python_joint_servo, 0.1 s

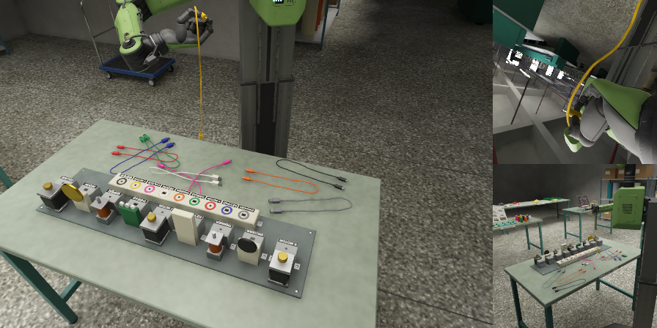R joints -13 76 100 97 -86, 330 -280 570, -2 60 80, -37 74 -57, 1, tips 17 35 106, 19 57 108, 6 45 63, -10 44 56. Torso joints 881. Base. Camera 1224 -315 796, -74 12 -66, 17 99 -1
arm.servo_j([-0.221, 1.320, 1.748, 1.699, -1.497])
arm.gripper.move(0.001)
arm.move_thumb(0.017, 0.035, 0.106)
arm.move_index(0.019, 0.057, 0.108)
arm.move_middle(0.006, 0.045, 0.063)
arm.move_ring(-0.010, 0.044, 0.056)
torso.move(0.881)
base.move(0.000, 0.000, 0.000)

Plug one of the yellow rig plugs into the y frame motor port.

arm.servo_j([-0.236, 1.292, 1.745, 1.774, -1.744])
arm.gripper.move(0.000)
arm.move_thumb(0.019, 0.046, 0.100)
arm.move_index(0.021, 0.046, 0.102)
arm.move_middle(0.006, 0.044, 0.063)
